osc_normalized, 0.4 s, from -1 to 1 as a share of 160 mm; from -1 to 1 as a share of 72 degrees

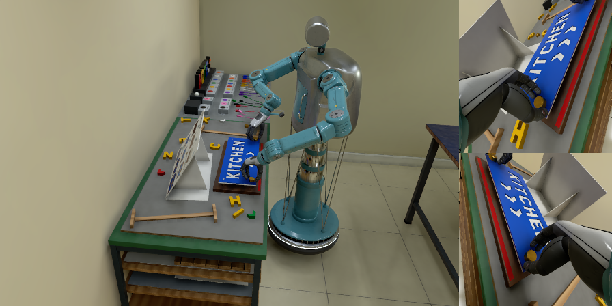R 377 85 901, 3 2 -100, 90 44 4, 34, tips 14 22 124, 23 71 125, 6 71 125. L 450 466 899, 2 -1 -100, -73 68 -2, 34, tips 15 -22 124, 24 -71 125, 6 -71 125. Base. Camera 686 1811 1820, -8 -86 -50, -100 8 2

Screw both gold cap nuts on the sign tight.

[-0.002, -0.001, 0.000, 0.000, 0.000, 0.347, 0.25, 0.000, 0.000, 0.000, 0.000, 0.008, 0.000, 0.006, -0.001, 0.000, -0.003, 0.002, 0.000, -0.003, 0.000, 0.335, 0.26, 0.000, 0.000, 0.000, 0.000, 0.000, 0.000, 0.006, -0.004, 0.000, 0.000, 0.000, 0.000]
